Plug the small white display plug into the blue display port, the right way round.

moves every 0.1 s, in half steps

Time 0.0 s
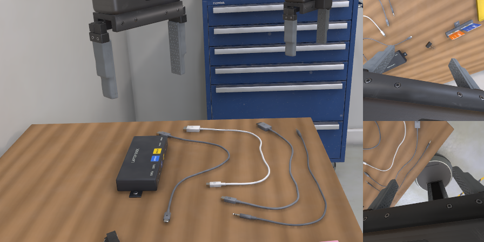C523 R563564490500600500571500570110e614456506 L486549399500600500429500430110e523453354

L500500500500500500460
L508506501506508500460
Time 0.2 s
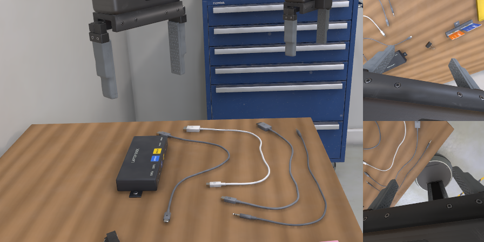C523 R563564490500600500571500570110e614456506 L486549399500600500428500430106e523453354

L519516506517520500460
L536528508532538502460
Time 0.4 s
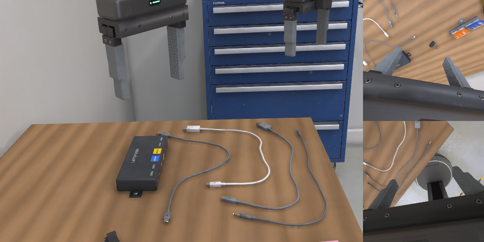C523 R563564490500600500571500570110e614456506 L488551400500600507423504436077e523455350

L548540508543552504460
L558548512552562510461
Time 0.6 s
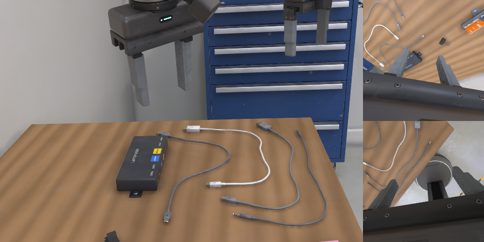C523 R563564490500600500571500570110e614456506 L493555401501598522413511453048e523461338

L562554518554568517500e521622371
L562558527552572525500e526610396
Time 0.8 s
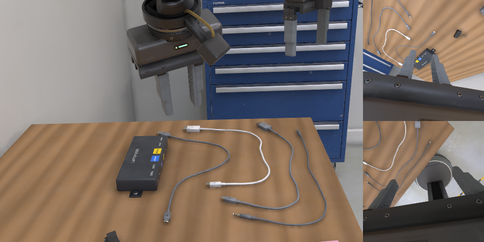C523 R563564489500600500571500570110e614456506 L499560402502592539404512476031e525473325

L564564534549576534500e525588426
R501500503 L562570544541578542500e509574456
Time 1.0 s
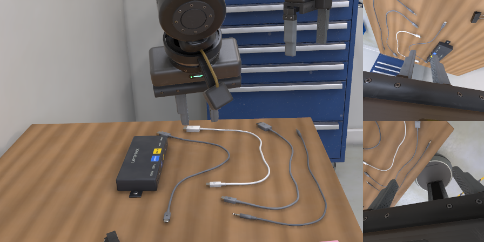C523 R563564490500600500571500570110e614456506 L505566406503585553400502503031e528483317

L555578550530578549500
L544586556516578552500
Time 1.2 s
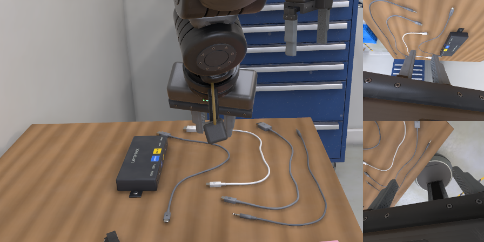C523 R564564490500600500571500570110e614456506 L511574411504580559405484528031e527490315

L531590564500576554500
L517590565486572551500
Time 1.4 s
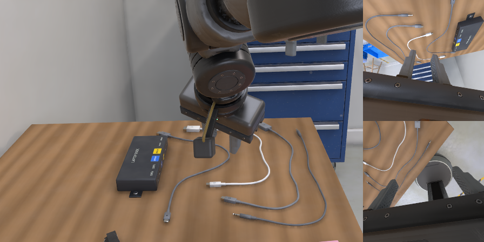C523 R563564490500600500571500570110e614456506 L513583418505581558420469551031e521502318

L508582566475564542500e436724595
R501500503 L503576564468560537500
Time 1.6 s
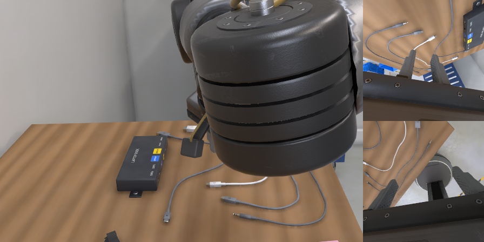C523 R563564489500600500571500570110e614456506 L514591424505586550437464568031e516525325

L499564562466554532500
L497558557466550525500e446564653
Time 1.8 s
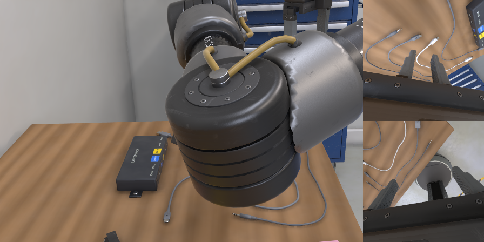C523 R563564490500600500571500570110e614456506 L514597430504592540454466582031e510540340

R502500501 L495552550466544521500e446500636
L491548544465540518500e447464632
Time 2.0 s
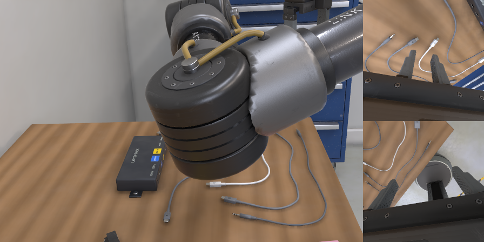C523 R563564490500600500571500570110e614456506 L514601434504595532466471589031e505541353

L492552546464544516500e456460644
L490556552461548512500e466458661
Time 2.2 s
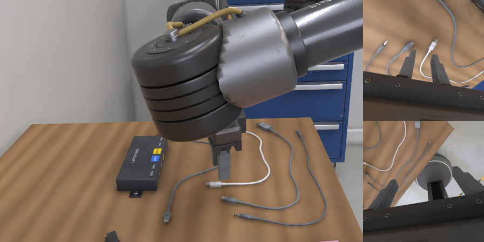C523 R563564490500600500571500570110e614456506 L513607439502598517484483597031e501537366

L490550546464544509500e480462647
R501500503 L492536536472532506500e493472616
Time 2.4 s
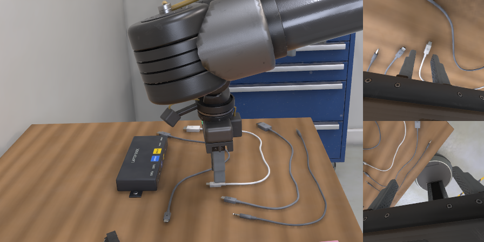C523 R563564490500600500571500570110e614456506 L512612444501600505499495600031e498533381

L496518516483518504500e499486566
L500506504
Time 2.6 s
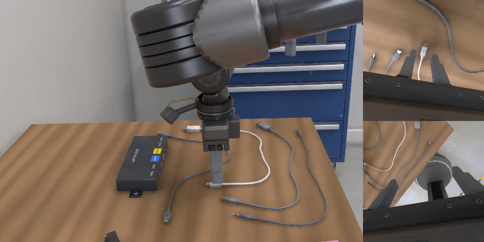C523 R564564490500600500571500570110e614456506 L511614446500600500504500600031e498532389

hold
L501500498
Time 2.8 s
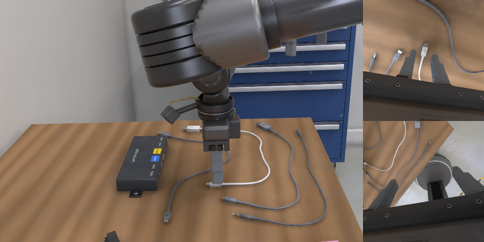C523 R564564490500600500571500570110e614456506 L512614445500600500504500600031e498532389

hold
L500502500
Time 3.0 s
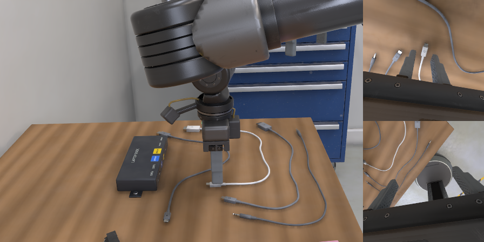C523 R563564490500600500571500570110e614456506 L511614445500600500504500600031e498532389

L500506500
L500510500e500494506
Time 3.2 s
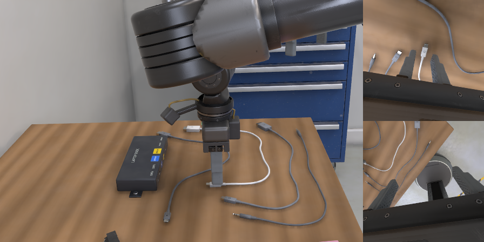C523 R564564490500600500571500570110e615456506 L511614445500600500504500600031e498532389

L500514500e499490508
L499512502e499490504
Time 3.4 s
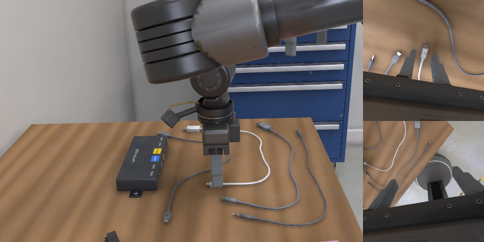C523 R564564490500600500571500570110e615456506 L511616445500600500504500600031e498531390

L500512500e500494506
L500510500e500494506
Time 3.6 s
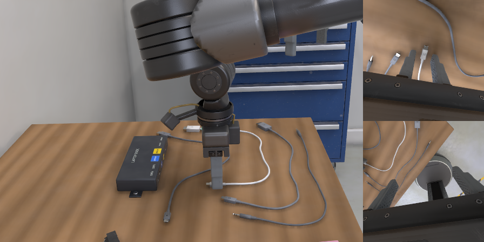C523 R564564490500600500571500570110e614456506 L511617445500600500504500600031e498530390

L500510500e499492504
L502508501e499490504
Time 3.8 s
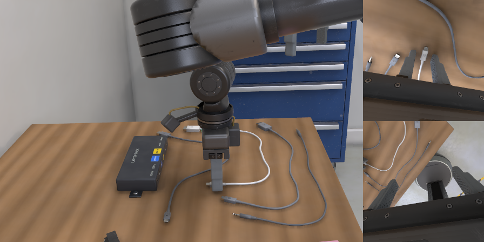C523 R564564490500600500571500570110e614456506 L511618445500600500504500600031e498530390

L502508501e499490504
L502508501e500492506
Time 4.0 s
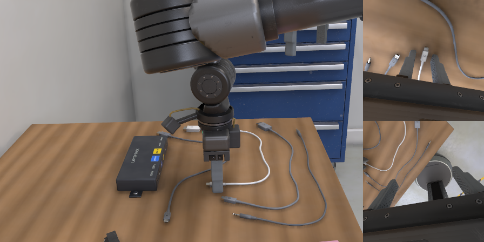C523 R564564490500600500571500570110e614456506 L511619445500600500504500600031e498529391

L500508500e500494506
L500500500e500502500
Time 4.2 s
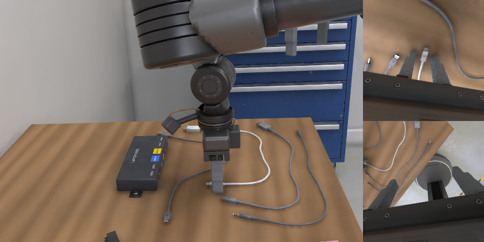C523 R564564490500600500571500570110e614456506 L511619445500600500504500600031e498528391

hold
hold
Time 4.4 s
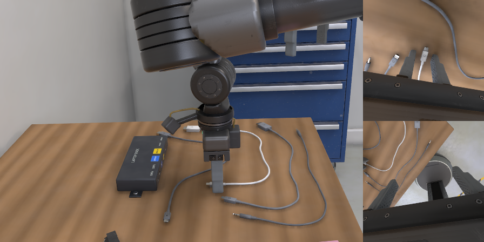C523 R563564490500600500571500570110e615456506 L511619445500600500504500600031e498528391

hold
hold
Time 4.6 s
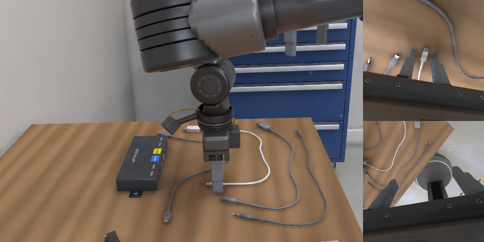C523 R564564490500600500571500570110e615456506 L511619445500600500504500600031e498528391

hold
L500500500500500500469
hold
Le499492502
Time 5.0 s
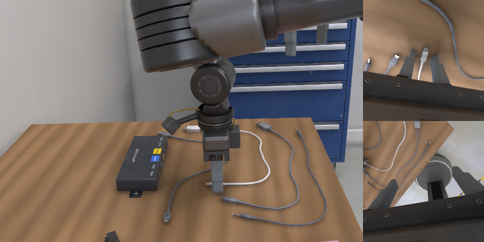C523 R564564490500600500571500570110e615456506 L511619445500600500504500600030e498528391

hold
hold
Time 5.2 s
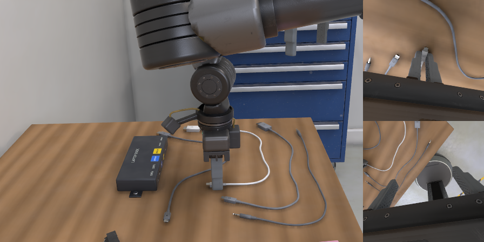C523 R564564490500600500571500570110e614456506 L511619445500600500504500600010e498527391

hold
hold
hold
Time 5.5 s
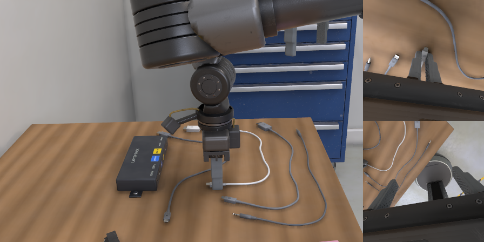C523 R564564490500600500571500570110e614456506 L511619445500600500504500600009e498527391

L493486508e498480510
L483472521500502500500e497464518
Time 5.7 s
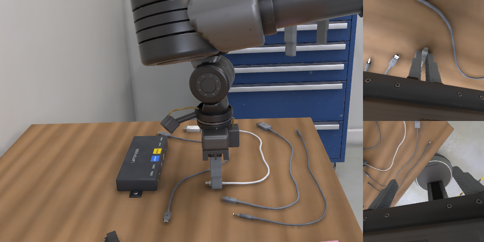C523 R563564490500600500571500570110e614456506 L510617446500600500504500600009e498526392

L465464540e499452536
L450470555500504500500e503454551
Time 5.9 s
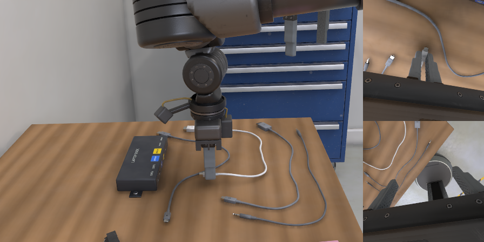C523 R564564490500600500571500570110e614456506 L507614450500600500505500600009e497522395

L435484565e508468561
L434500564500504500500
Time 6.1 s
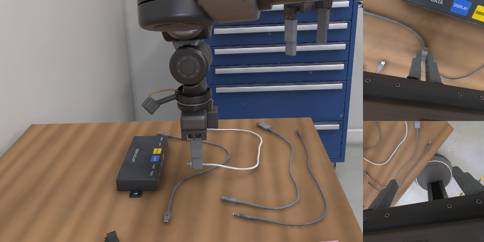C523 R564564490500600500571500570110e614456506 L501613457500600500506500600009e498518401

L441514550
L451516536
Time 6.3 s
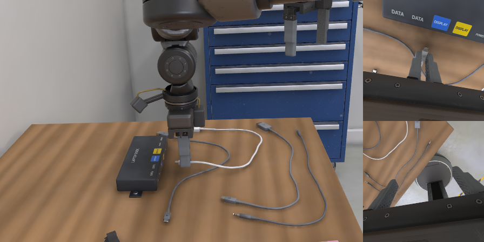C523 R563564490500600500571500570110e614456506 L495614462501600500507500600009e500518406

L467514519
L481510510
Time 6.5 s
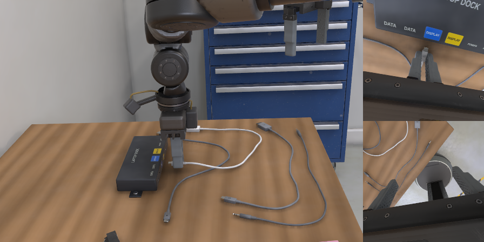C523 R563564490500600500571500570110e614456506 L492616463500600500507500600009e500520409

L492506503
hold
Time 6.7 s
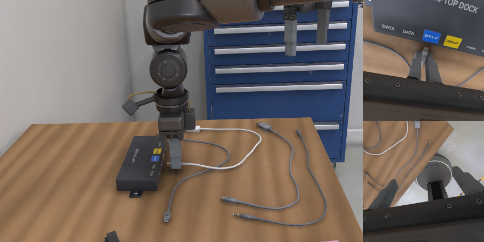C523 R564564490500600500571500570110e614456506 L491616463500600500507500600009e501520410

hold
hold
L497500503
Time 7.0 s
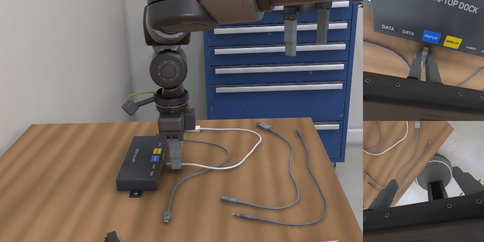C523 R564564490500600500571500570110e614456506 L491616464500600500507500600009e501520410

L492500503
L490500503
